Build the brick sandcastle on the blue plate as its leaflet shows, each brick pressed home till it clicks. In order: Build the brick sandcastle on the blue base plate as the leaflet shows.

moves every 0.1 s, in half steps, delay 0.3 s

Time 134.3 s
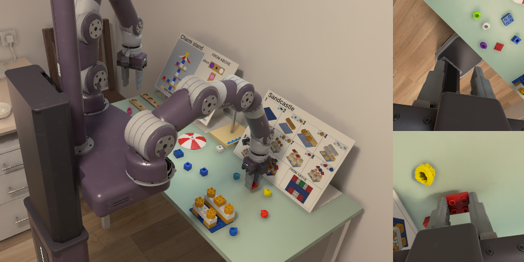C534 R569753545500600501418501443031e536643514 L453687589500600500594500467041e432574553

R500498500
R495496496
R478482477
R459470455500498500500
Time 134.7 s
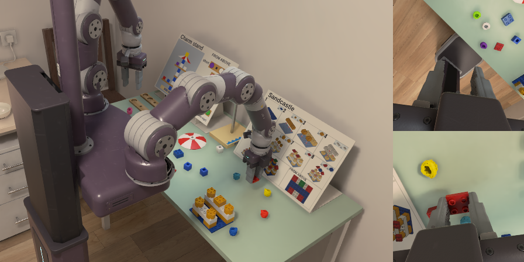C534 R569748545500600500418500443031e536638514 L453687589500600500594500467041e432574553

R439470432
R424476417
R420478410499498502500
R419478408
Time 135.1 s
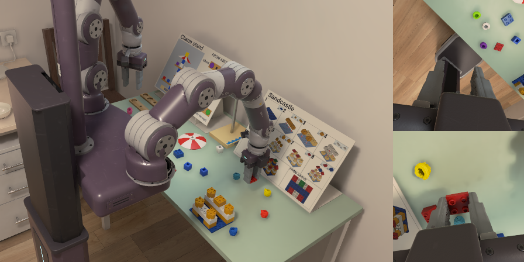C534 R565745540500600500418501443031e534632512 L453687589500600500594500467041e432574553

R419478408499498502500
R418480410
R419484412497498501500
R427492420
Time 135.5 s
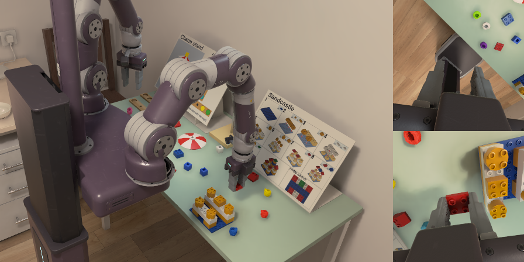C534 R548740522500600501419501442031e529619504 L453687589500600500594500467041e432574553

R450516446e480512471 Le500498500
R474538470e480538477 Le500496500
R488530488500498500500e488532488
Re495510496 Le498500499
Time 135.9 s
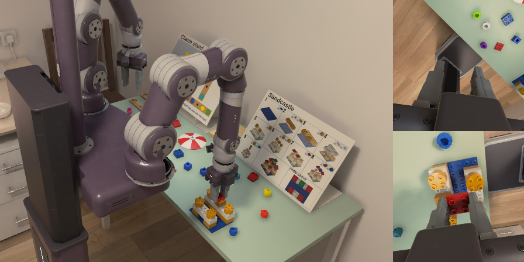C534 R532737503501600500420501441031e525612497 L453687589500600500594500467041e432574553

R498498499500500500500
hold
R501500498
R501510498e516510509
